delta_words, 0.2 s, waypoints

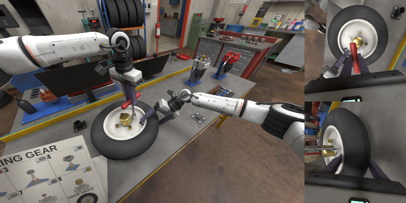R -18 489 344, -70 71 -9, 71 70 9, 94. L -101 334 359, 2 100 1, -84 1 54, 23. Base. Head 0 43. Camera 1366, 0 68 73, 100 0 0

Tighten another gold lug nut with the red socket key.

R right 0 tipaway 0 close 10 L right 0 cw 2 tipleft 1 open 34 B500500500
